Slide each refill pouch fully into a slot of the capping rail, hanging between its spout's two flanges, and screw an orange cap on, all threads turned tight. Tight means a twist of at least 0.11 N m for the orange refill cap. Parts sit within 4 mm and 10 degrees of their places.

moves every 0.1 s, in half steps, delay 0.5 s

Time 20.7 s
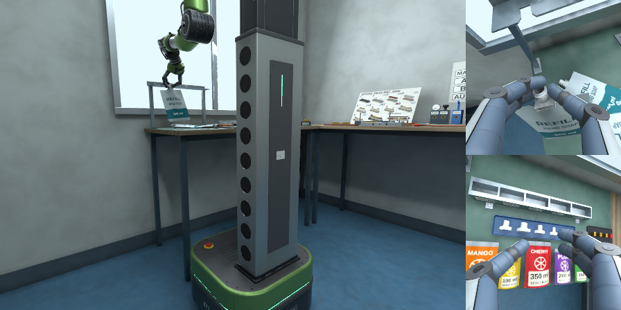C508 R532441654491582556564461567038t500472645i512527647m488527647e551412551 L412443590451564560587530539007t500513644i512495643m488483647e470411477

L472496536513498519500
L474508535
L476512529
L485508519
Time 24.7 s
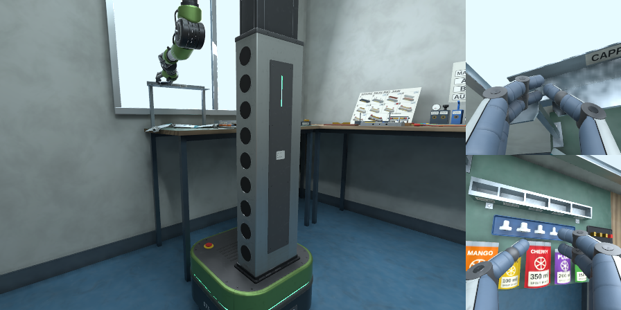C508 R532441654491582556564461567038t500472645i512527647m488527647e551412551 L391437618433526569572543554001t500509644i512492645m488491645e459412495

hold
hold
hold
hold
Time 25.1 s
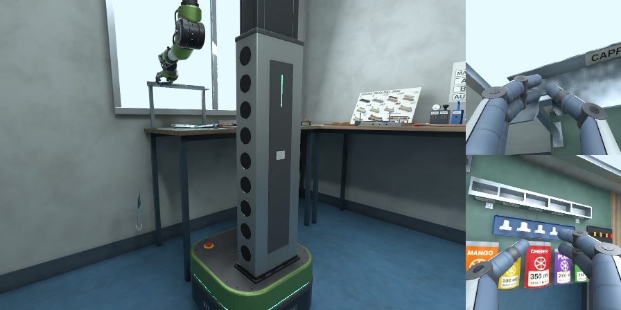C508 R532441654491582556564461567038t500472645i512527647m488527647e551412551 L391437618433526569572543554005t500512645i512490647m488489646e459412495

hold
hold
hold
hold
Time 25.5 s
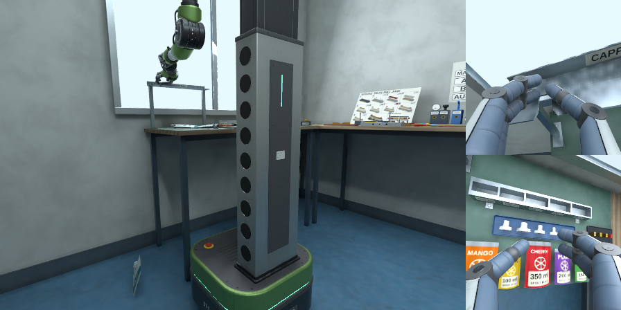C508 R532441654491582556564461567038t500472645i512527647m488527647e551412551 L391437618433526569572543554005t500512645i512490647m488489646e459412495

L513494483t500503500i500497500m500497500
L524488467t500511500i500489500m500489500
L539482448t500516500i500484500m500484500
L544480438498500498500
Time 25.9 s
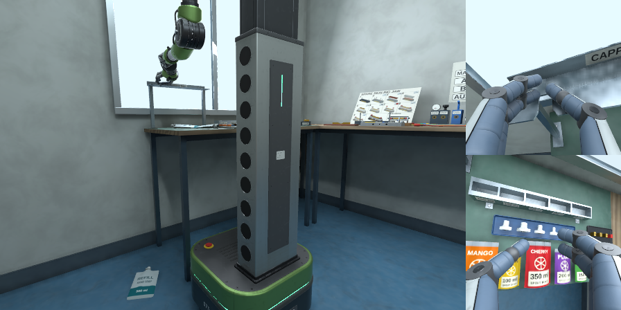C508 R532441654491582556564461567038t500472645i512527647m488527647e551412551 L391437618433526569572543554005t500512645i512490647m488489646e459412495

L541486420492502492500
L529498408485502483500
L510514392479498475500
L495530385476494473500
L481544383474488470500
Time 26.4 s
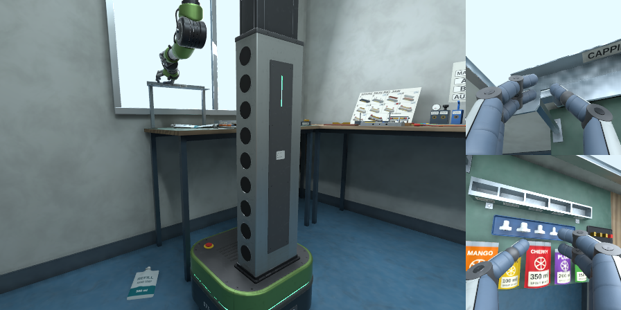C508 R532441654491582556564461567038t500472645i512527647m488527647e551412551 L396435612433526569572543554028t500523645i512479647m488478646e463412487

L473550384472484472500
L468552386472482472500
L466554388472480472500
L464554388472478472500
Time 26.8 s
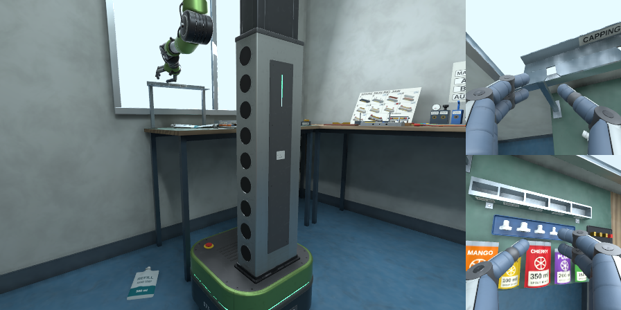C508 R532441654490582556564461567038t500472645i512527647m488527647e551412551 L400435596436539566577540550038t500528645i512473647m488473646e470411478

L464554390472476472500
L462554388474474472500
L464554390476472471500
L464552390476472471500
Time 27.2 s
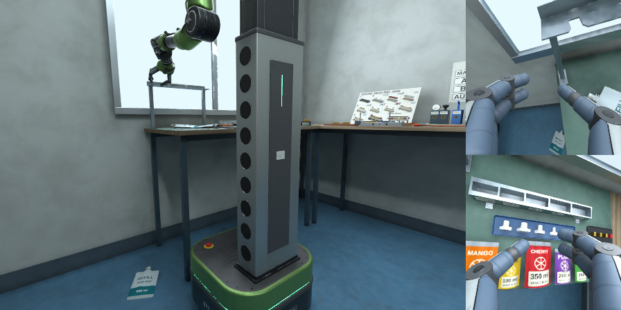C508 R532441654491582556564461567038t500472645i512527647m488527647e551412551 L395444576440559553579535550038t500528645i512473647m488473646e476410476

L466550390476472471500
L466548388478472471500
L466546388480472471500
L468546388480470469500
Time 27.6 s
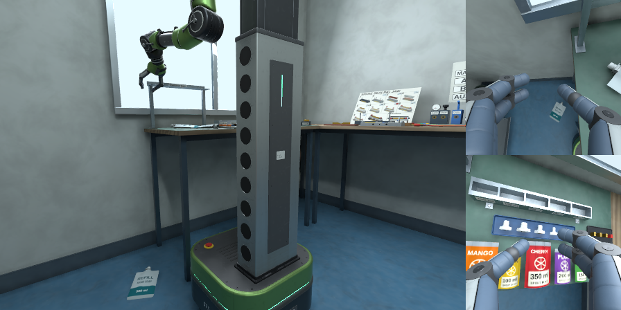C508 R532441654491582556564461567038t500472645i512527647m488527647e551412551 L389454557445576534577530556038t500528645i512473647m488473646e477410479

L470544388482470469500
L472542388482470469500
L472540388484470469500
L474538386484470469500
